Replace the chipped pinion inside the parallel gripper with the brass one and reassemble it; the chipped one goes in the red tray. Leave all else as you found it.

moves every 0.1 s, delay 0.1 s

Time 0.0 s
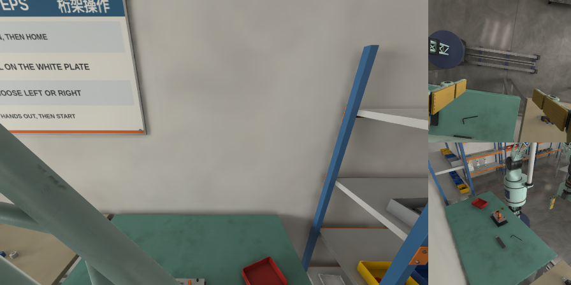C521 R368650266500600500400500499176e454485253 E500520

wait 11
R500500501
R500500502 B500500501
R499500503 B500499502
R499500504500501500500 B500498503
R500500506 B500498504
R500500507500501500500 B500498506
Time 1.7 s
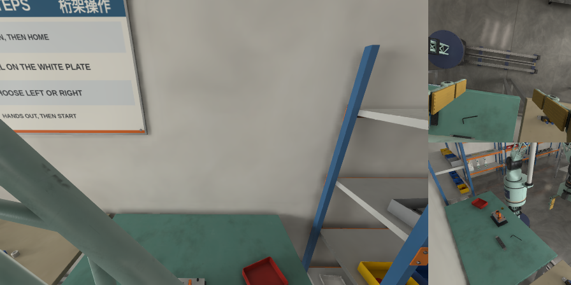C521 R368650267500600500400500499176e454486254 E500520

R499500508500501500500 B500497507
R499500510500502500500 B500497508
R499500512500502500500 B500496508
R498501513500502500500 B500496509
R499500514500502500500 B500495510
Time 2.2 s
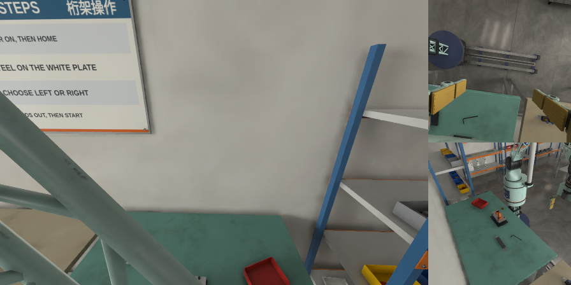C521 R367650272500600500400500502176e454486257 E500520

R499500515501502500500 B500495512
R499500517501503500500 B499495513
R498500518500503500500 B499494514
R499500519500503500500 B500494514
R500500521500503501500 B500493515
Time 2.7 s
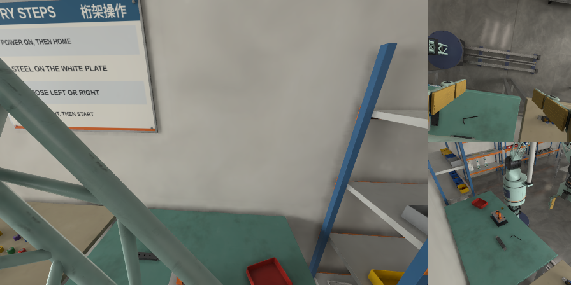C521 R366650281501600500400501507176e453488262 E500520

R499500521500503501500 B499493516
R499500523501503500500 B499492517
R499500524501503500500 B499492517
R500500526500504500500 B499492518
R501500526500504500500 B499492519
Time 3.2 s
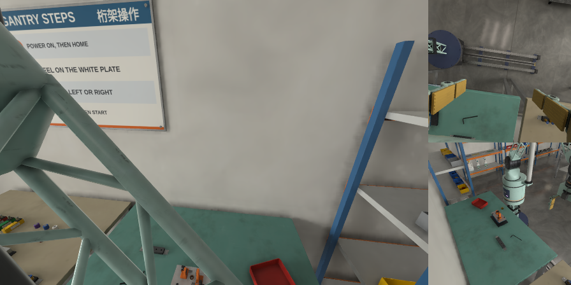C521 R366650294500600500401500513176e453489269 E500520

R501501528501504500500 B499491520
R501500528501504500500 B498490521
R502500530501504500500 B498490522
R502500530500504501500 B498490522
R503500532500505501500 B498490522
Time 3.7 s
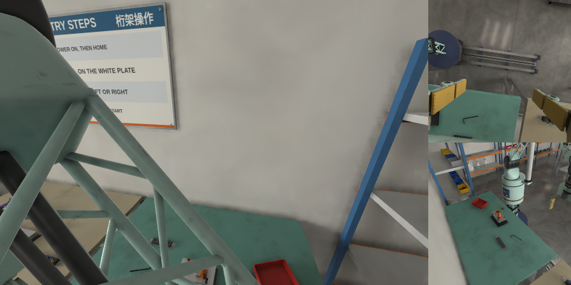C521 R366650307501600500402501520176e452492276 E500520

R504499532501505500500 B498490522
R504500534501505500500 B497490523
R504501533501504500500 B497489524
R505500534501505500500 B497489525
R506500536501505500500 B496489524
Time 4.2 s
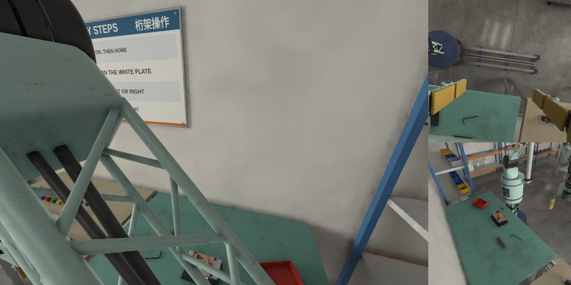C521 R368650326500600500404500529176e453495286 E500520

R507500536501505500500 B496489525
R509500536500505500500 B497489525
R508500536500505501500 B496489525
R509501537501505501500 B495489525
R511501536501505500500 B495488526
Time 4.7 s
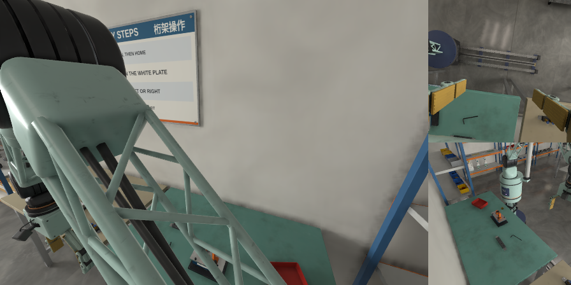C521 R372650344500600499407500537176e455497296 E500520

R511500538501505500500 B495488526
R511500537501505500500 B495489525
R513500536501505500500 B495489525
R514500537501505500500 B495489525
R515500537501505500500 B494490526
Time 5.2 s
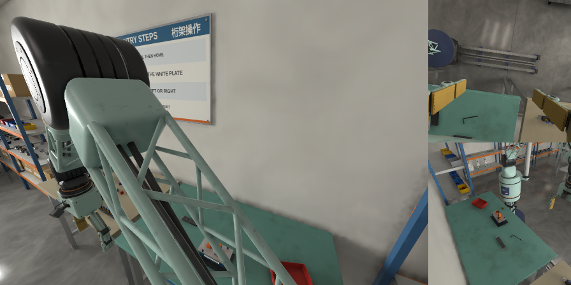C521 R378650366500600499412501547176e459502308 E500520

R514500536501505500500 B494490526
R515501535501505500500 B495490525
R517500536501505500500 B494490524
R517500534500505500500 B493490524
R517500534501505500500 B494490525
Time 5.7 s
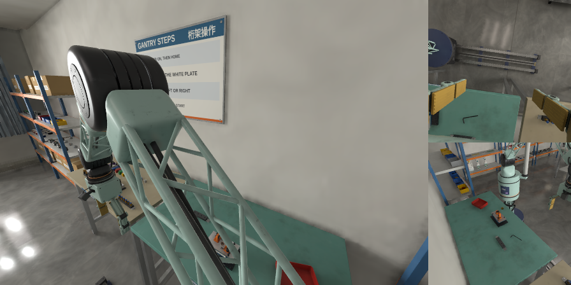C521 R385650383500600499416500554176e462505318 E500520

R518500534501505500500 B494491524
R518500533501505500500 B493491523
R518501532501504500500 B493491523
R520500531501504500500 B494492523
R518500529501504500500 B494492522
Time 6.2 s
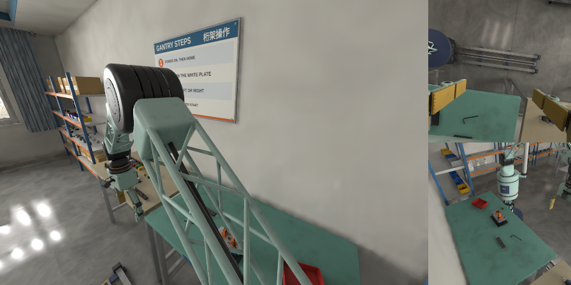C521 R395650401500600499421501561176e467509328 E500520

R519500529501504500500 B494492521
R520500528501504500500 B494493521
R519500527500504500500 B494494520
R518501525500504500500 B494494519
R519500525501504500500 B494493518
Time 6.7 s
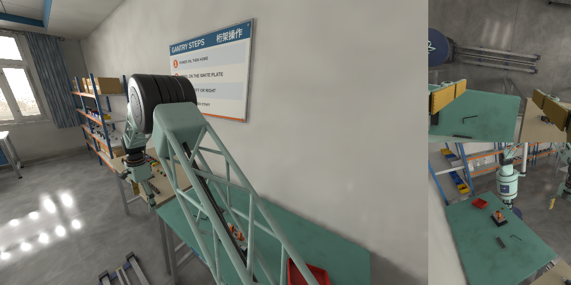C521 R406650418500600499426501567176e473513337 E500520

R518500523501504500500 B495494518
R517500522501503500500 B495495517
R516500521501503500500 B495495516
R518500519500503500500 B495495516
R517500518500503500500 B495495515
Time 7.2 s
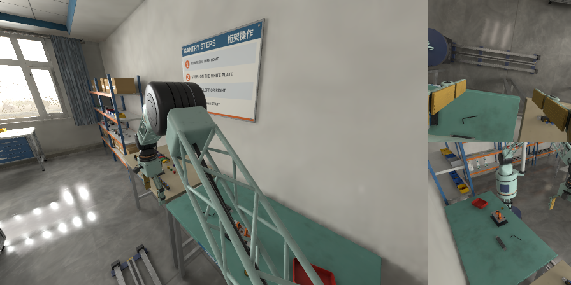C521 R414650429500600500430500572176e477515343 E500520

R515501517501503500500 B495496514
R515500516501503500500 B496497512
R512500514 B496497511
R513501514500502500500 B496497511
R511500512500502500500 B497497510
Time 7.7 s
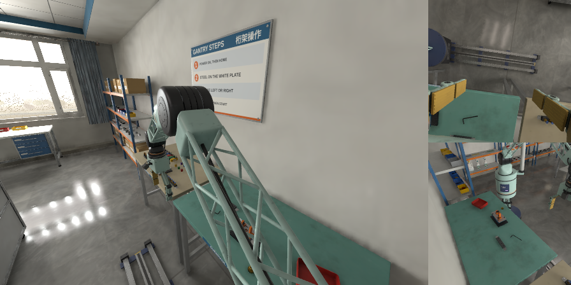C521 R423650439500600500434500575176e482518349 E500520

R510499511501502500500 B497497509
R509501509 B497498507
R509500507500501500500 B498498507
R507500507500501500500 B499498506
R506501506500501500500 B499499505
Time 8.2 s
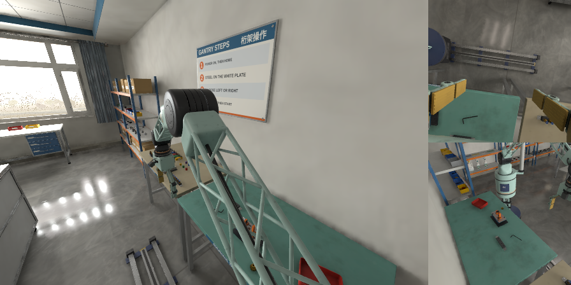C521 R428650444500600500436500577176e485519352 E500520

R503499503500501500500 B498500503
R502500503 B499499502
R501500502
hold
hold
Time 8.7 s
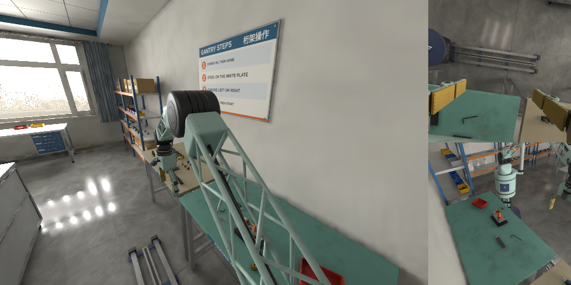C521 R430650446500600500437500578176e485519353 E500520

hold
hold
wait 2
R500499500e501502499
Re501504498
Re501507497
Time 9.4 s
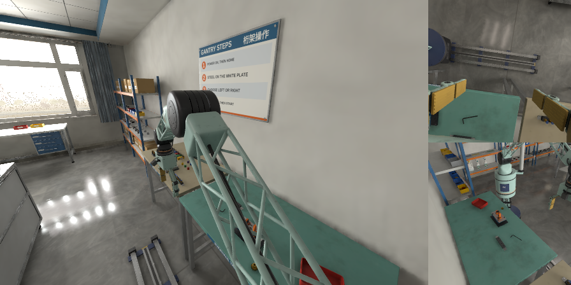C521 R430649446500600500437500578176e486519352 E500520

Re502509497
Re502512496
Re502513496
Re502514496
Re502515496
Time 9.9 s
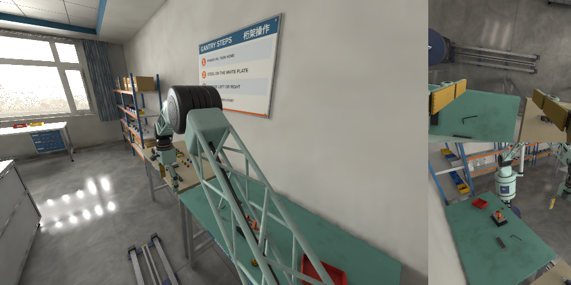C521 R430640446500600500437500578176e487516350 E500520

Re502515497
Re502514497
R500500500e501512498
Re501510498
R500501500e501508499
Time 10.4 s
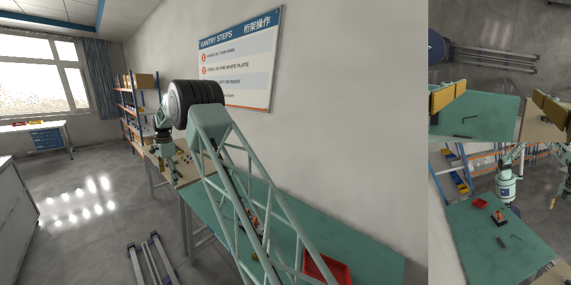C521 R430631446500600500437500578176e488513349 E500520

Re500506500
hold
hold
hold
hold
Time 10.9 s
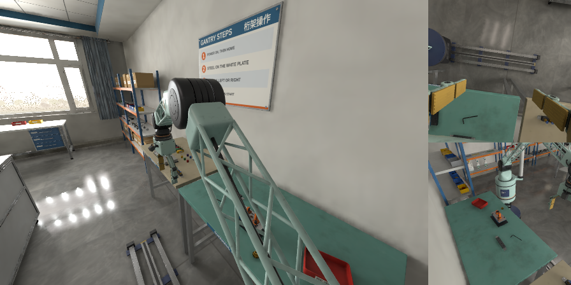C521 R430629446500600500437500578176e488512348 E500520

E496506
E480527
E457557
E437585
E429595
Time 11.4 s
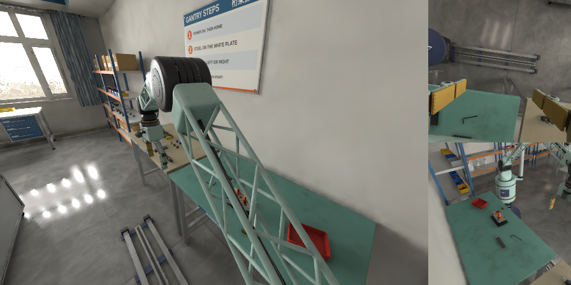C529 R407625437500600500430500571176e476509347 E494528

E439583
E460554
hold
hold
hold
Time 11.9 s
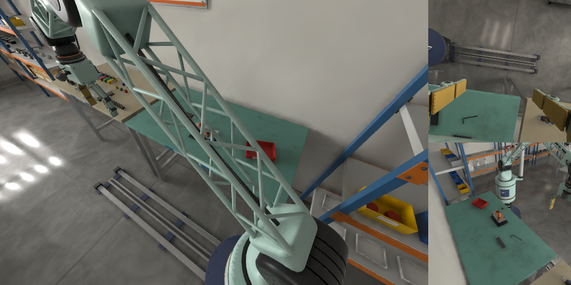C548 R357617409500600500414500551176e446501338 E480548

hold
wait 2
R516501503500500500460
R534502507500500500460
R548502510500500500460
R552502511500500500460
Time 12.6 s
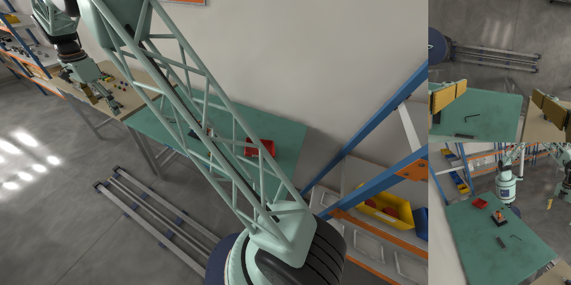C548 R365618411500600500414500550162e453494339 E479548

R554503511500500500460
R555502511499500500460
R555503511499500499460
R555504512500500498460
R555503511500500498460
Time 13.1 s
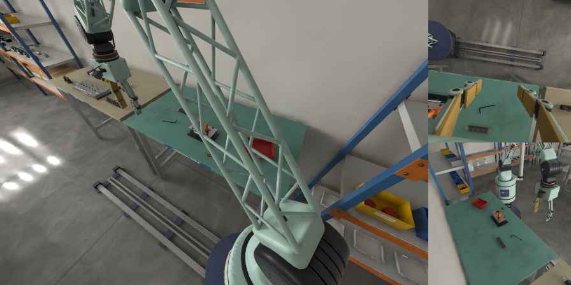C548 R394620417498600500414499550090e470482340 E479548

R554503511500500498460
R555503512500500498460
R554503511500500498472
R554504511
R554504511
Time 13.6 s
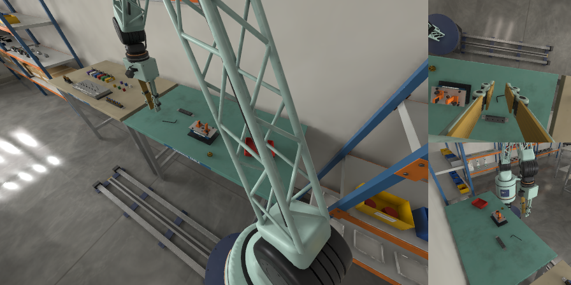C548 R423622423499600500414499550026e486475342 E479548

R555503511
R555503511
R555503512
R554504512
R554504512
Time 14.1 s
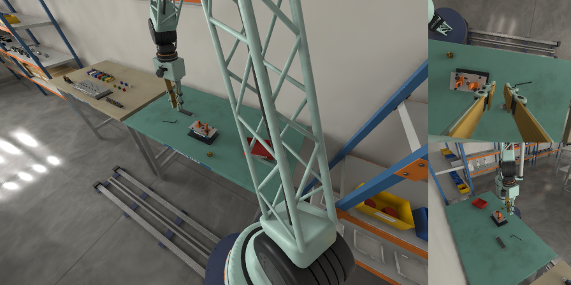C548 R450624429499600500414499550026e498471345 E479548

R554504511
R554505510
R550509510
R538515508
R523520505
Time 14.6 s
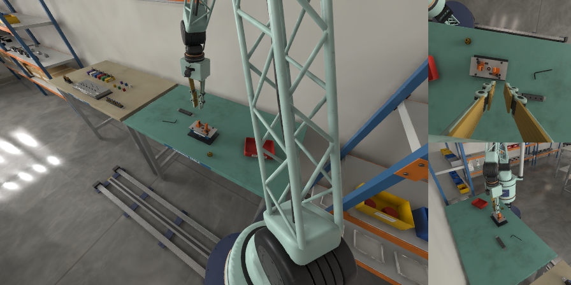C548 R478627435498600500414499550026e512470348 E479548

R509514503
R502505501
hold
hold
R490508493
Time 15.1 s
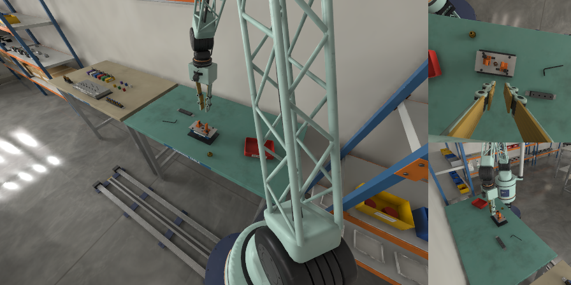C548 R485632437500600500414500550026e514471351 E479548

R480516486500501500500
R478529485
R485536488
R492536494
R497527498
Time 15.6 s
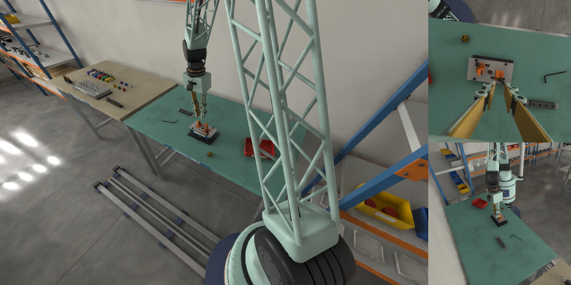C548 R477643431501600500414501551026e508475354 E479548

R500515500
hold
hold
hold
hold
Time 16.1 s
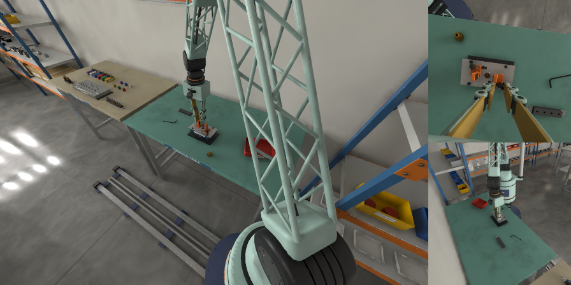C548 R476651431500600500414500551026e506478357 E479548

R500500500500500500482
hold
hold
hold
hold
hold
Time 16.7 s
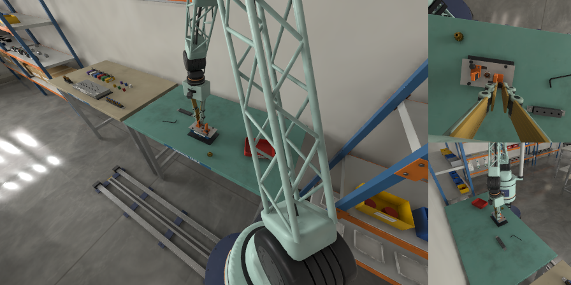C548 R476651431500600500414500551014e506478357 E479548

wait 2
R500485500
R501471501
R504464506
R509476514
R514501522
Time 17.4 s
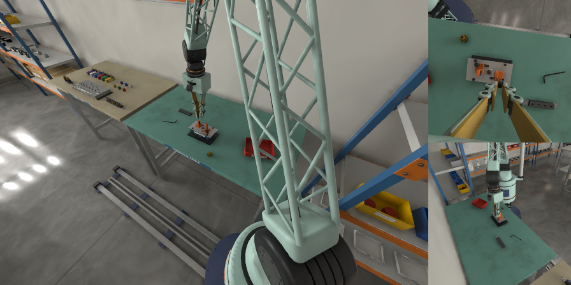C548 R478639433500600501414500551014e510473353 E479548

R518524528499500500505
R519538532
R519538530
R517539526
R514540521
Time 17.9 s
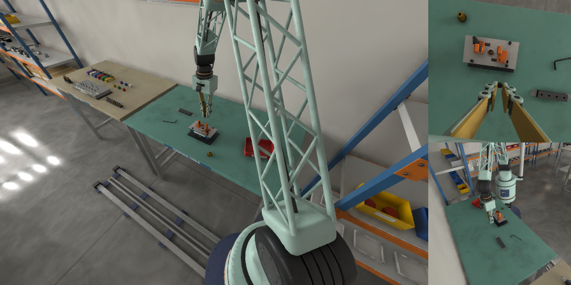C548 R487653447500600498414501551014e512484367 E479548

R508535513
R503525505
R501514501
R500505500502500499512
hold
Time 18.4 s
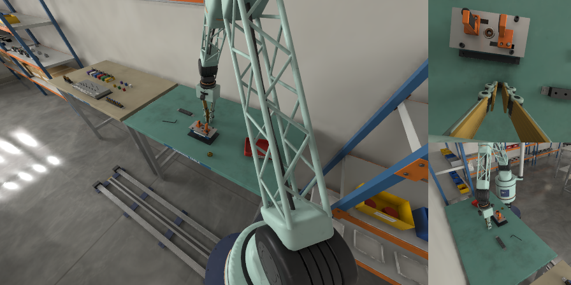C548 R490667452500600500414500551014e512494377 E479548

R499500500500500500500
hold
hold
hold
R500484497
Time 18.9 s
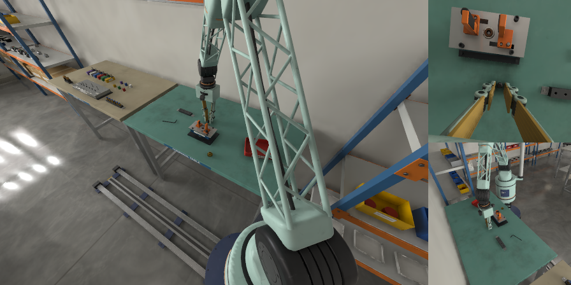C548 R489667452500600500414500551026e511494376 E479548

R500467491
R499457479
R497460468
R496464458
R497467454
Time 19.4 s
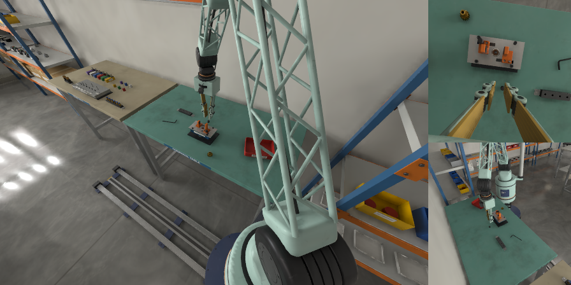C548 R489649442500600501414499551026e513482364 E479548

R497471452
R496471451
R496475450
R496485451
R498512464
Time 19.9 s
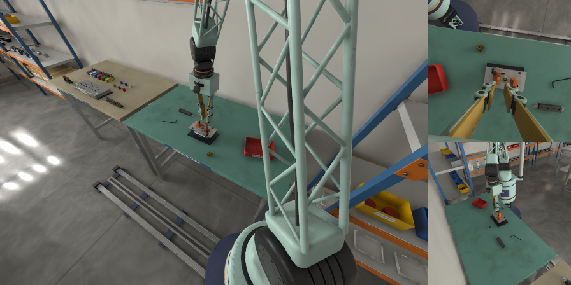C548 R487634413500600502414499551026e516462337 E479548

R499538480
R499546492
R500535496
R501518499
R500506501
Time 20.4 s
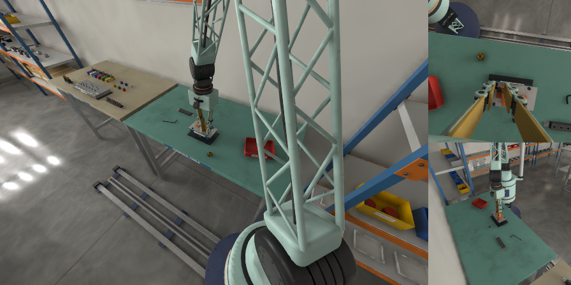C549 R487651407500600500414500551026e511468346 E479548

hold
hold
R500500500500500500482
hold
hold
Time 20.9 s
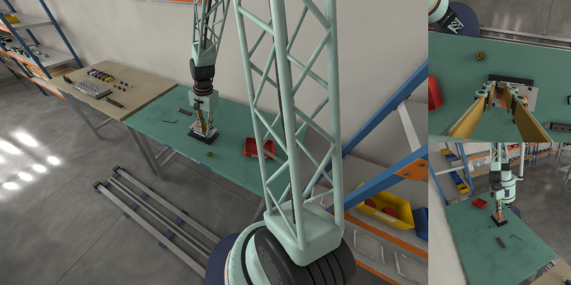C548 R487650408500600500414500551023e511468346 E479548

hold
hold
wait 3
R500485500
R501471499
R508464497
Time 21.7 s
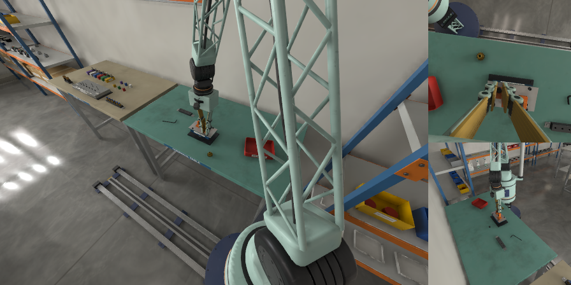C549 R487647407500600500414500551014e513465342 E479548

R517475494
R527500490
R533523488499500500505
R537536488
R536535487500500499500
